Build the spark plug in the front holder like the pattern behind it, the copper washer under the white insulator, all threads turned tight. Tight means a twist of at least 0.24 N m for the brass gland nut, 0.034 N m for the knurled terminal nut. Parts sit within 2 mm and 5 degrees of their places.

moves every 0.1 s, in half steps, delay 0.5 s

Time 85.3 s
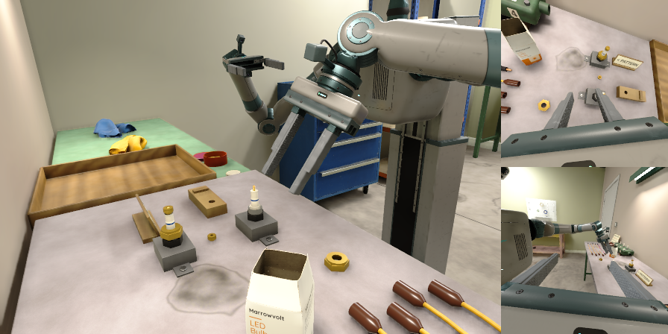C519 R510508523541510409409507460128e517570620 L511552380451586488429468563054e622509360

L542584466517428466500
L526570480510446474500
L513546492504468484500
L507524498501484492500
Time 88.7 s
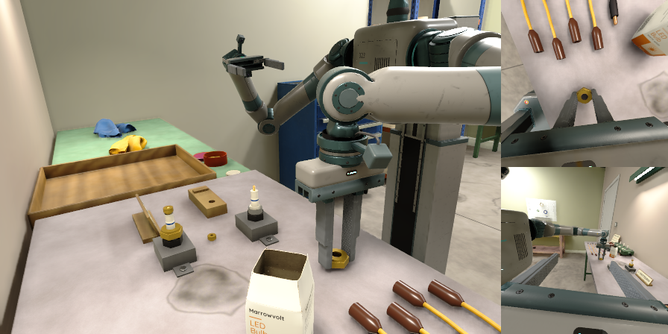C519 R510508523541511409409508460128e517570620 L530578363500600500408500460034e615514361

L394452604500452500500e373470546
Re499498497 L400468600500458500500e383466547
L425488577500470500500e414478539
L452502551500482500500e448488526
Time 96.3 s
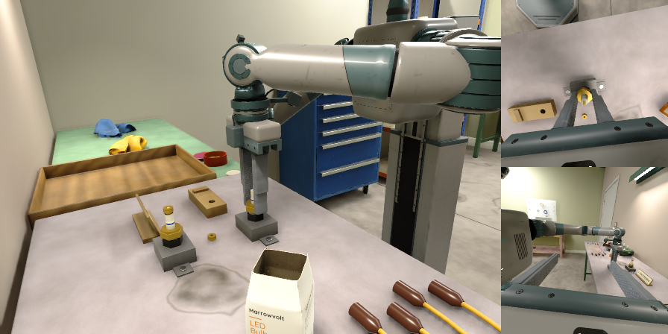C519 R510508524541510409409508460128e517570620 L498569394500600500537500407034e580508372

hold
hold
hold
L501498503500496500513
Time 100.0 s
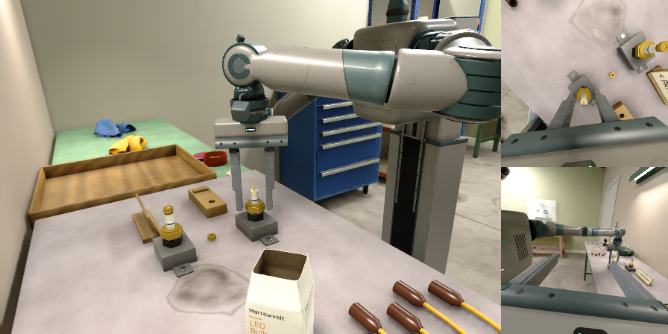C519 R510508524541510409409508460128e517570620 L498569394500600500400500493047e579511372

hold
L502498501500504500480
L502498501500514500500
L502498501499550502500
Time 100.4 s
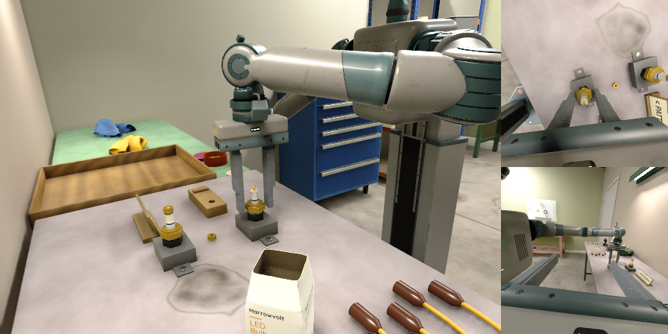C519 R510508524541510409409508460128e517570620 L498569394500600500406500466047e579511372

L502498501499592502500
L502498501499624502500
L502498501499642502500
L502498501499648502500e500492500
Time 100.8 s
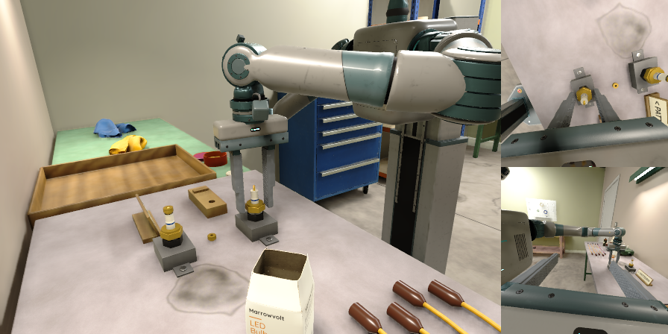C519 R510508524541510409409508460128e517570620 L498569394500600500406500466035e579511372

L502498501499650502500
L502498501499650502500
L502498501501650503500
L502498501501652503500
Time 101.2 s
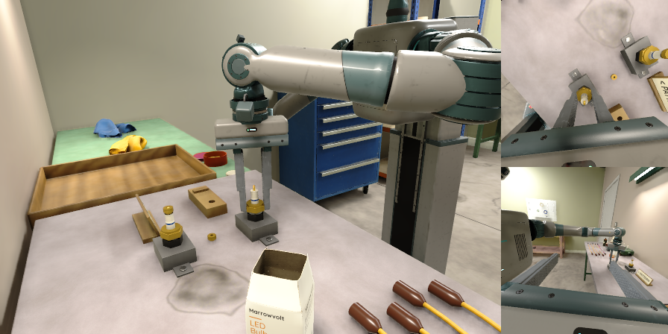C519 R510508524541510409409508460128e517570620 L498569394500600500400500502034e579511372

L500498500501652503500
L500498500501652503500
L500498500501650503500
L500498500501650503500e503494499
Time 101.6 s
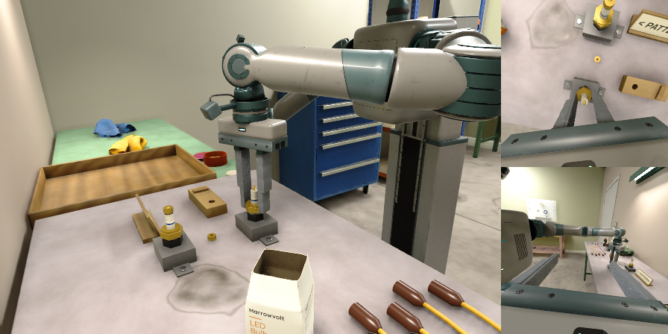C519 R510508524541510409409507460128e517570620 L498569394501600500431501572034e579510372

L500498500501650503500
L500498500501652503500
L499498502501652503500
L499498502502652501500
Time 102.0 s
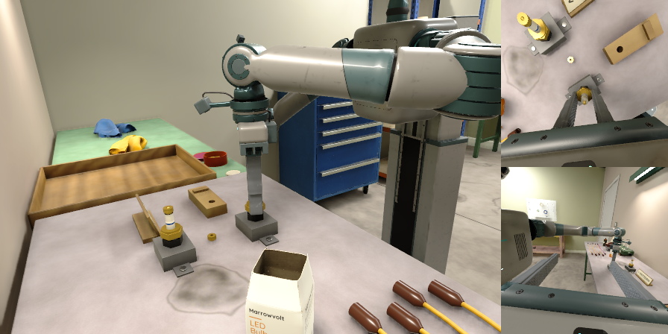C519 R510508524541510409409507460128e517570620 L498569394501600499504501600034e579510372

L499498502502652501500
L501498503502650501500
L501498503502650501500
L501498503502650501500e497496501
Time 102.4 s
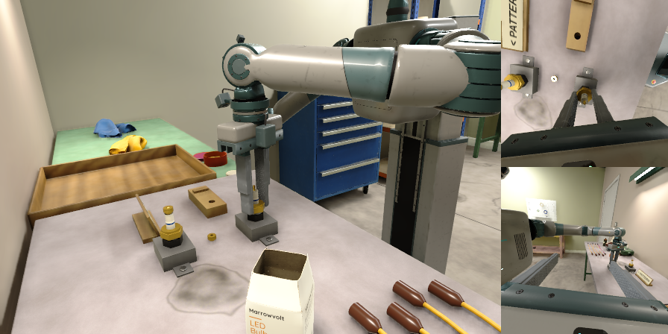C519 R510508524541510409409507460128e517570620 L498569394500600499575500566034e579509372

L501498503502652501500
L501498503500652500500
L501498503500652500500
L501498503500652500500
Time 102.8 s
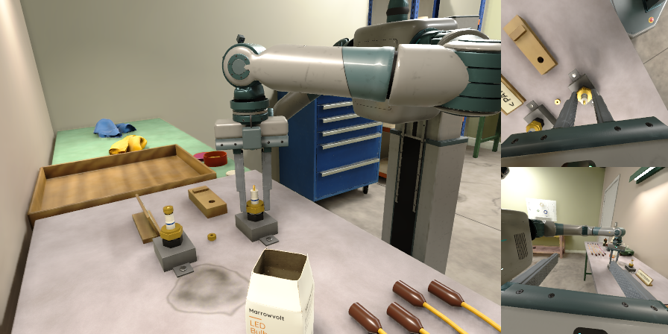C519 R510508524541510409409507460128e517570620 L498569394500600499600500492034e579509372

L501498503500644500500
L502498501500606500500
L502498501500562500500
hold
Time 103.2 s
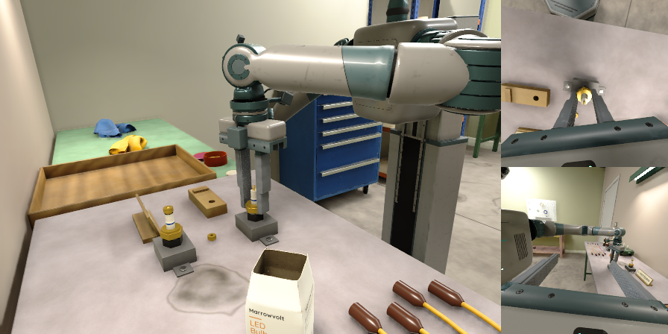C519 R510508524541510409409508460128e517570620 L498570394500600500564500423034e579508372

hold
hold
hold
L502498501500498500513
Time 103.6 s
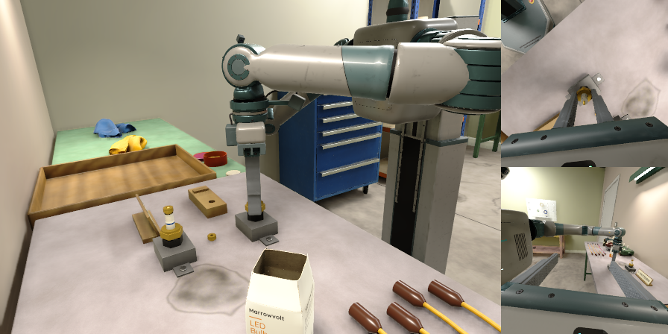C519 R510508523541510409409508460128e517570620 L498570394500600500494500400034e579508372

L502498501500488500500
L502498501502452501500e497498501
L502498501502410501500
L502498501500376500500
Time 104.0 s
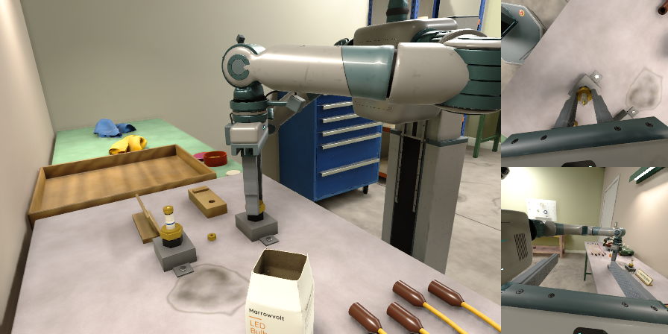C519 R510508524541510409409507460128e517570620 L498570394500600500482500402034e579508372

L502498501500358500500
L503498503500352500500
L503498503500350500500
L504498501500350500500
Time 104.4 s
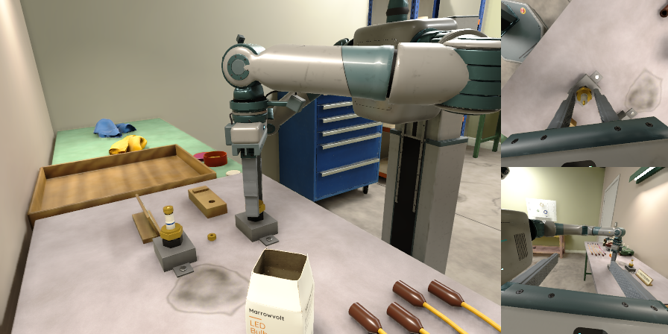C519 R509508524541510409409508460128e517570620 L498570394500600500489500401047e579508372

L502498501503350499500e495502502
L502498501503348499500
L502498501502348501500
L502498501500348500500
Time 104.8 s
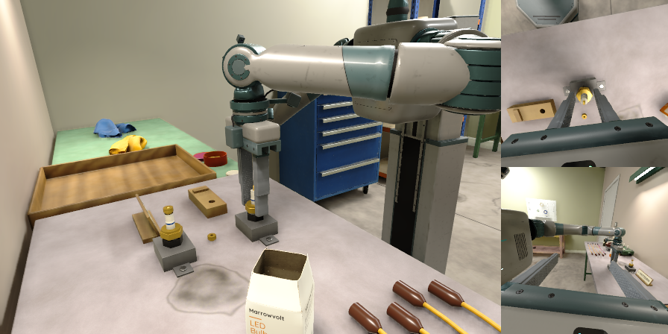C519 R510508524541510409409507460128e517570620 L498570394500600500554500416047e580508372

L504498501500350500500
L502498501500350500500
L501498503500350500500
L502498501501350498500e492500504
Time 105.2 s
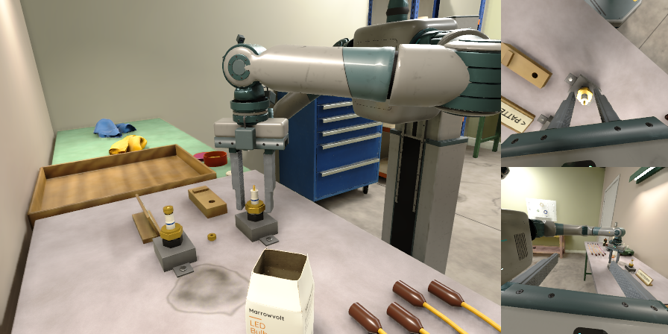C519 R510508524541510409409508460128e517570620 L498570394500600500598500481047e580508372

L502498501500350500500
L502498501500350500500
L501498503500348500500
L502498501502348501500
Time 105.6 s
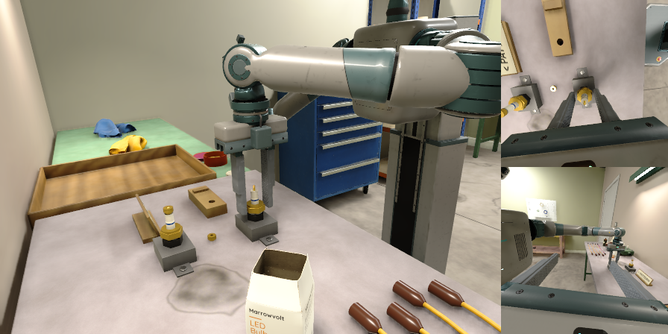C519 R510508524541510409409508460128e517570620 L498570394500600500582500557047e580509372

L502498501502348501500
L502498501500350500500
L502496501501350498500
L501498503501350498500
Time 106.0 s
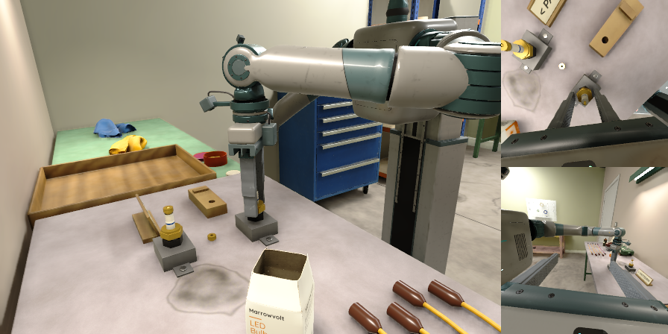C519 R510508524541510409409508460128e517570620 L498570394500600500516500599047e580509372

L502498501501350498500e497502503
L504498501500350500500
L502498501500356500500
L504498501500392500500
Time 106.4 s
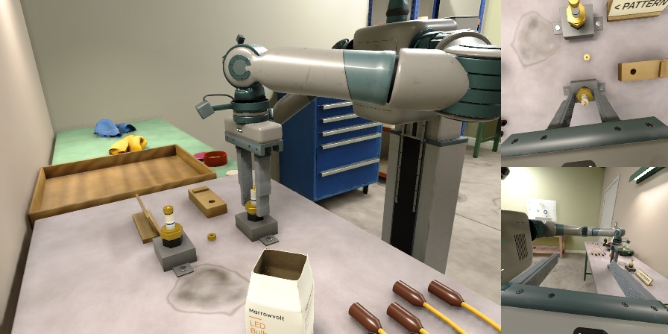C519 R510508524541510409409508460128e517570620 L498570394500600500440500580047e580510372

hold
hold
L501498503
hold
